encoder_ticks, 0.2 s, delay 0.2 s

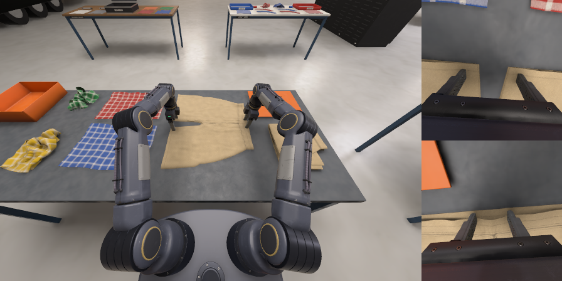R joints 7 66 15 37 -26 78 -86, 675 -221 835, 0 14 -99, -100 0 0, 58. L joints 0 66 -1 39 -20 76 -85, 673 224 835, 0 1 -100, 100 1 0, 97. Torso joints 452. Base. Head 0 52. Camera 49 0 1459, 61 0 -79, 0 -100 0
2132,2804,2220,2467,1750,2940,1072,58,2045,2794,2036,2493,1820,2911,1083,97,452,0,0,2048,2048,2640

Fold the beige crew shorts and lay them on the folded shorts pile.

2130,2805,2218,2467,1747,2941,1069,52,2045,2803,2036,2478,1821,2923,1080,87,452,0,0,2048,2048,2640
